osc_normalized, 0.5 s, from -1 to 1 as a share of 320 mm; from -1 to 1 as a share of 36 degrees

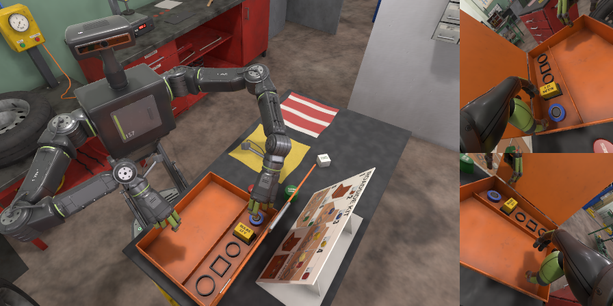R 429 -101 131, -1 0 -100, 97 23 -1, 54, tips 15 13 124, 24 82 125, 6 82 125, -10 40 66, -21 39 59. L 573 168 125, -2 -1 -100, -44 90 0, 58, tips 15 -10 124, 23 -83 125, 7 -83 126, -10 -40 66, -22 -39 60. Base. Camera 942 -190 932, -56 39 -73, 62 79 -5

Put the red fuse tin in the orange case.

[0.020, 0.123, -0.049, 0.002, -0.004, 0.031, -0.21, 0.000, 0.000, 0.000, 0.000, 0.000, 0.000, 0.000, 0.004, 0.000, 0.000, 0.000, 0.000, 0.000, 0.000, 0.000, -0.057, 0.327, -0.001, -0.002, -0.013, 0.432, -0.22, 0.000, 0.000, 0.000, 0.000, 0.000, 0.000, 0.000, 0.000, 0.000, 0.000, 0.000, 0.000, 0.000, 0.000, 0.000, 0.000, 0.000, 0.000]
